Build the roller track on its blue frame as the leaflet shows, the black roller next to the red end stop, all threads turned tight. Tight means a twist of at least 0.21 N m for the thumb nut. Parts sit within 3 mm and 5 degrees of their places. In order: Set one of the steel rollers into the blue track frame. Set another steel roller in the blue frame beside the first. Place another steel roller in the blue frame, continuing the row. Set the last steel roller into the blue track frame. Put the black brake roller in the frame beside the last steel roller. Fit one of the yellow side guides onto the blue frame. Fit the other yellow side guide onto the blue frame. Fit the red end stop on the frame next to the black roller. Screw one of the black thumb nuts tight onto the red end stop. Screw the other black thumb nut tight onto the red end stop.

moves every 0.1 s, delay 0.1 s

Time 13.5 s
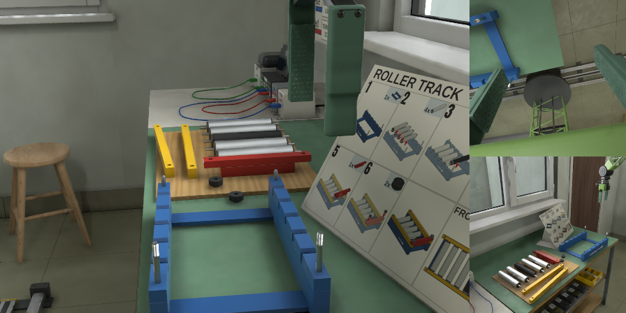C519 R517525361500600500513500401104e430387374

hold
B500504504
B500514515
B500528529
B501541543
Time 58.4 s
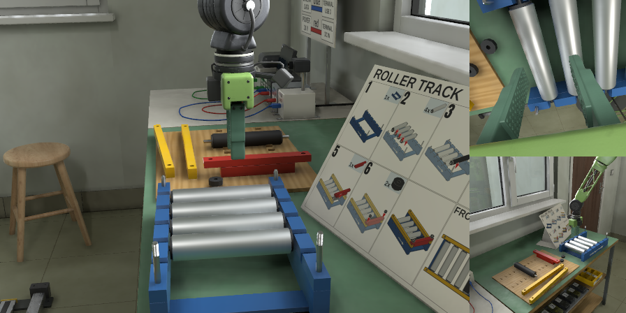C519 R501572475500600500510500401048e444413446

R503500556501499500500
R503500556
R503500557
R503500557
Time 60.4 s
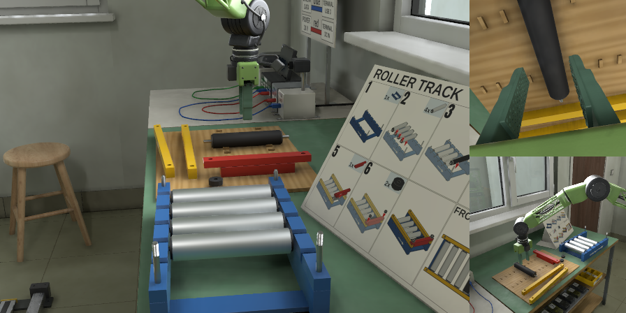C519 R507588581499600500513500401048e440470504

hold
hold
hold
R500510499
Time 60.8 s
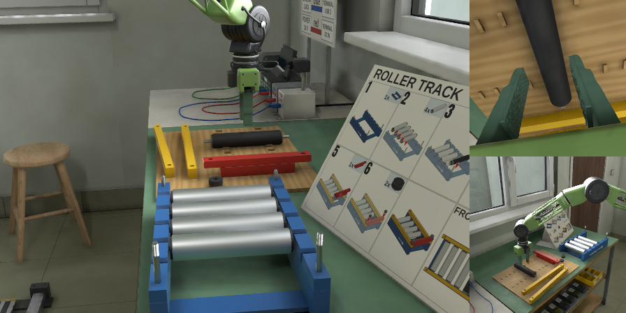C519 R507589581500600500513500401048e440470504

R500519499
R500527499
R500527500
R500522500
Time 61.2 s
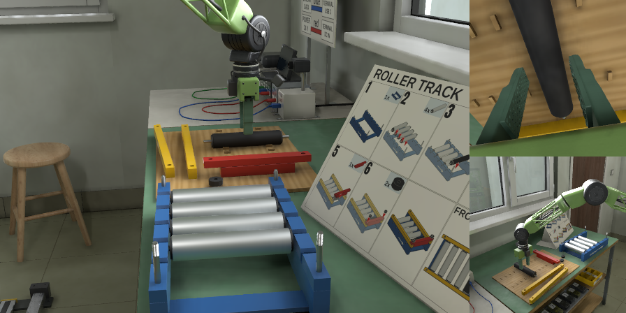C519 R507597580500600500513500401048e442476506

R500516500
R500507500
hold
hold
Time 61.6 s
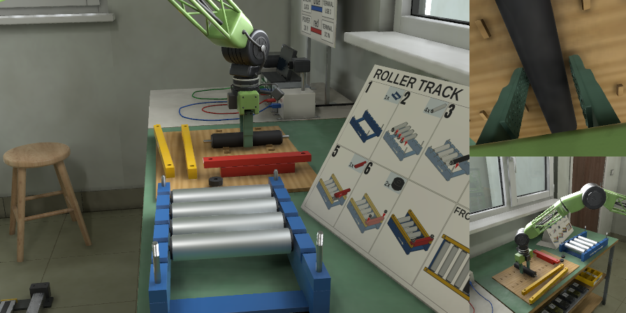C519 R507603580500600500513500401048e442479506

R500499499500500500460
R500500500500500500460
R500500500500500500460
R500500500500500500463
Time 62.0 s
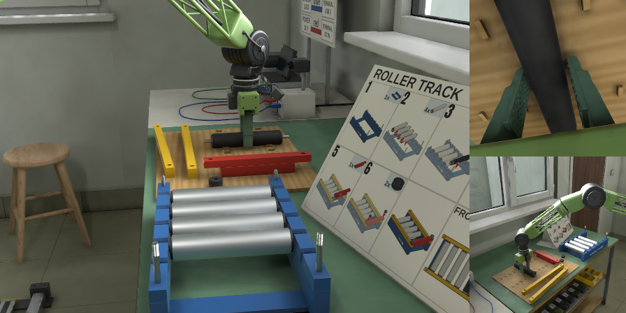C519 R507603580500600500513500401037e442478506

hold
hold
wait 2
R500489500
R500476498
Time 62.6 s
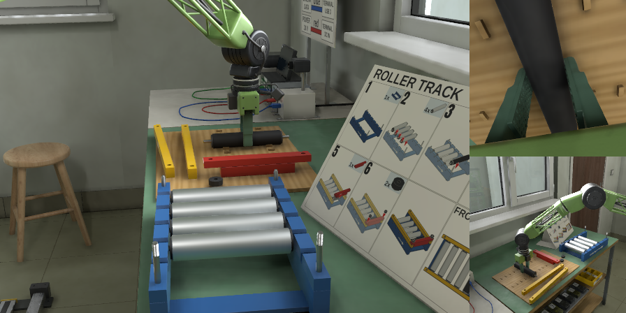C519 R507602580500600500513500401037e442478506

R500461492
R500453483
R499455472
R498460463499501500500
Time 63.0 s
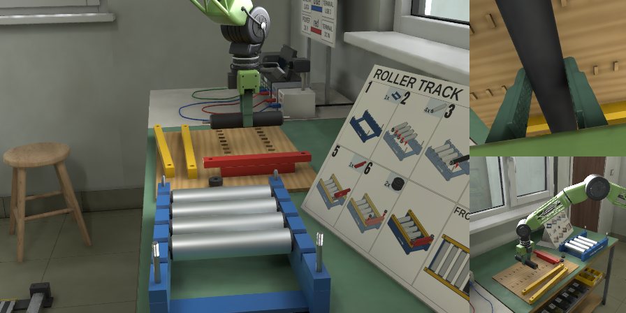C519 R507585573500600501513501401037e440461500

R498470457
R497476453
R497482449500501500500
R497485448
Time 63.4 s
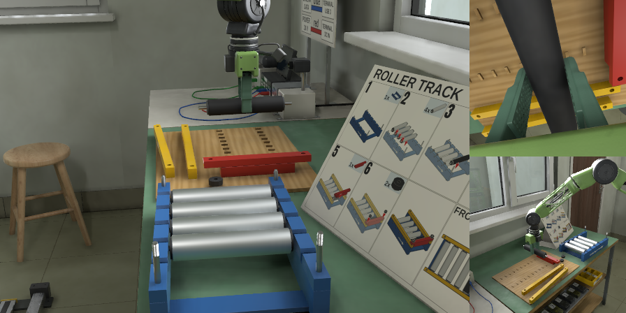C519 R506574554500600500511500401037e439443488

R497489447
R497492447499501501500
R497494446
R498495447500501500500
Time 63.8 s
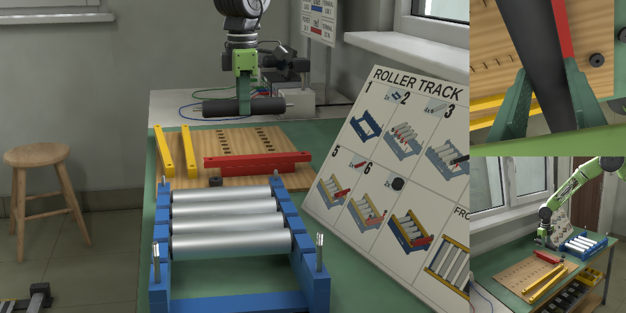C519 R504571531500600500510500401037e440430475

R498497446500501500500
R497498447
R497499447499501500500
R497498446
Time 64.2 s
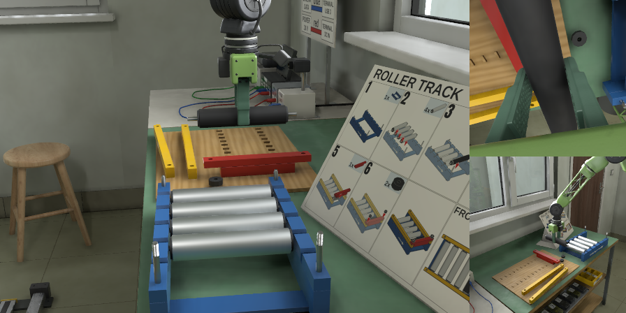C519 R503571508500600500509500400037e441421462

R497498446500501501500
R498498448500501501500
R498499453
R498499460499501500500
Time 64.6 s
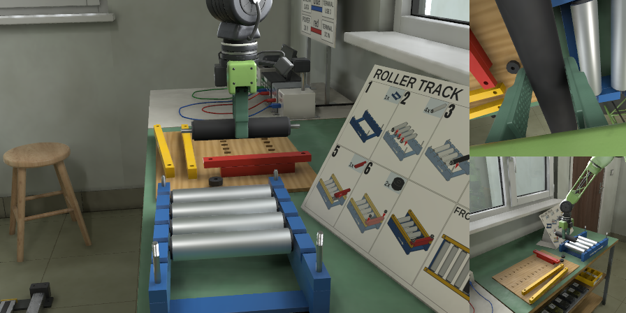C519 R502571486500600501508501400037e443415450

R498499471
R499499481
R500499490
hold
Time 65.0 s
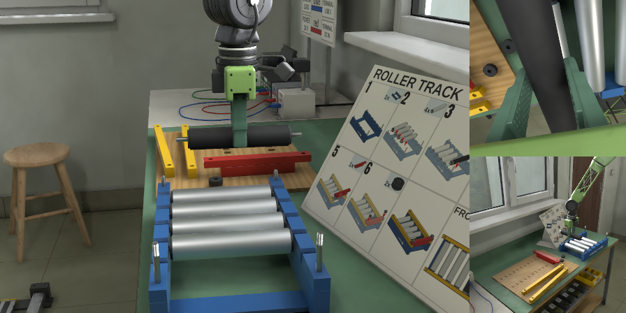C519 R502571477500600500507500400037e444412445

hold
hold
hold
B497492503
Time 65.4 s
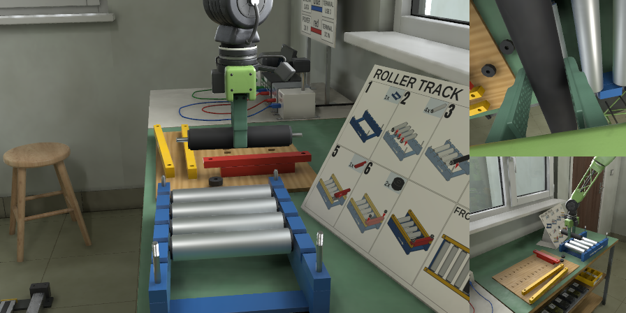C519 R502571477500600500507500400037e444412445

B490478507
B483463512
B479454515
B478452516
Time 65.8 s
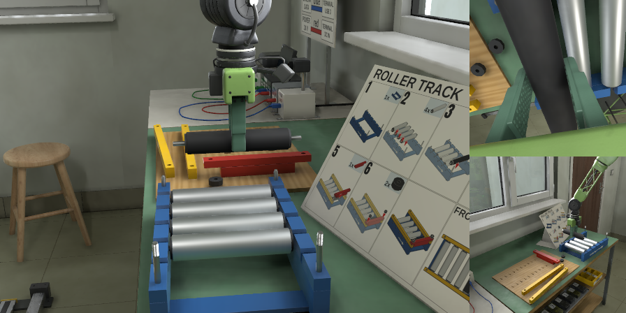C519 R500571468500600500510500401037e444412434

R499499500 B480458514
B484469511
B492485506
hold
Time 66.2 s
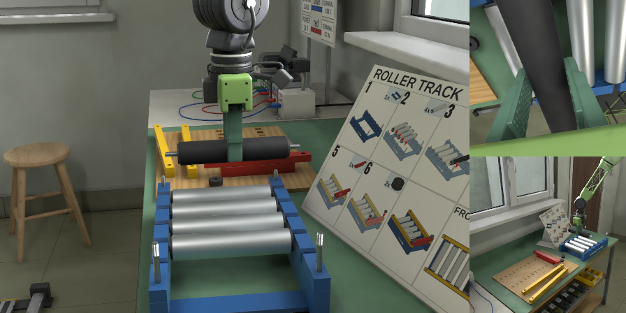C519 R498570458500600500513500401037e443412423

hold
hold
hold
hold
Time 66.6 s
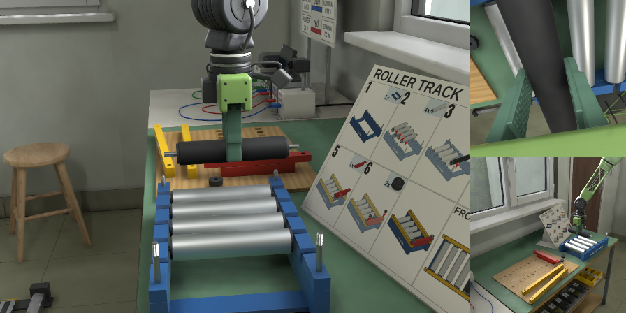C519 R499571459500600500513500401037e443412423

hold
R500499488
R500499475
R500500460500501500500
R501501451500502500500
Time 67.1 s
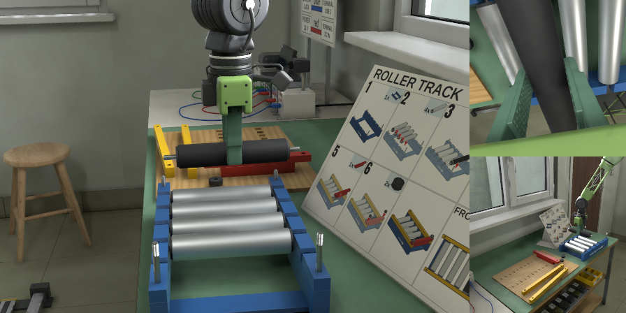C519 R499571452500600500513500401037e444410418

R501504446
R500506445500501500500
R500511447500502500500
R501516450
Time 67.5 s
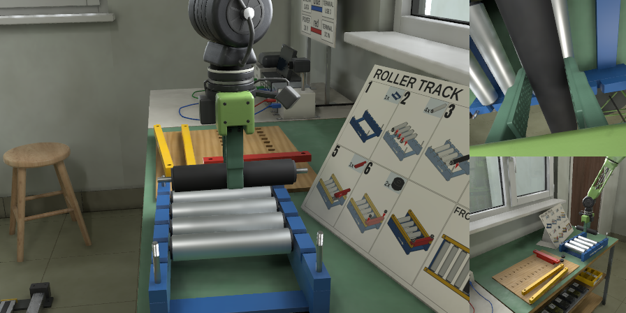C519 R499573430500600500511500401037e449409404

R501523462
R500527475
R500525488
R500518496
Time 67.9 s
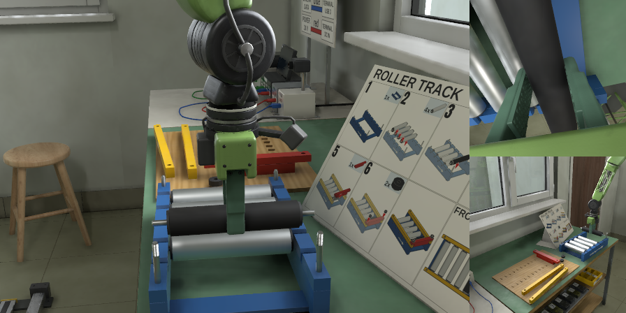C519 R499584415500600500510500401037e457415399

R499508500
hold
R499498500500501500500
R500499500
